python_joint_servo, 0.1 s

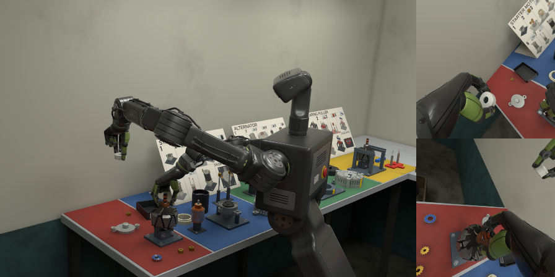R joints 74 4 -79 97 -137 82 -122, 451 134 148, 1 0 -100, 86 51 0, 27, tips 15 26 124, 24 68 125, 6 69 125, -10 40 61, -21 40 55. L joints -55 141 59 76 123 -53 -9, 599 209 321, -1 0 -100, -81 59 1, 32, tips 17 -23 124, 24 -69 125, 7 -71 125, -10 -43 56, -22 -42 51. Torso joints 441. Base. Camera -454 1569 854, 45 -86 -26, -88 -47 6
right.servo_j([1.286, 0.069, -1.378, 1.697, -2.394, 1.430, -2.126])
right.gripper.move(0.027)
right.move_thumb(0.015, 0.026, 0.124)
right.move_index(0.024, 0.068, 0.125)
right.move_middle(0.006, 0.069, 0.125)
right.move_ring(-0.010, 0.040, 0.061)
right.move_little(-0.021, 0.040, 0.055)
left.servo_j([-0.968, 2.456, 1.021, 1.323, 2.139, -0.927, -0.155])
left.gripper.move(0.032)
left.move_thumb(0.017, -0.023, 0.124)
left.move_index(0.024, -0.069, 0.125)
left.move_middle(0.007, -0.071, 0.125)
left.move_ring(-0.010, -0.043, 0.056)
left.move_little(-0.022, -0.042, 0.051)
torso.move(0.441)
base.move(0.000, 0.000, 0.000)

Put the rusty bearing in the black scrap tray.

right.servo_j([1.312, 0.067, -1.359, 1.704, -2.367, 1.451, -2.128])
right.gripper.move(0.012)
right.move_thumb(0.016, 0.042, 0.120)
right.move_index(0.023, 0.059, 0.123)
right.move_middle(0.006, 0.060, 0.122)
right.move_ring(-0.010, 0.040, 0.059)
right.move_little(-0.021, 0.040, 0.054)
left.servo_j([-0.967, 2.455, 1.021, 1.325, 2.138, -0.927, -0.154])
left.gripper.move(0.017)
left.move_thumb(0.022, -0.067, 0.104)
left.move_index(0.021, -0.047, 0.118)
left.move_middle(0.006, -0.048, 0.116)
left.move_ring(-0.010, -0.043, 0.055)
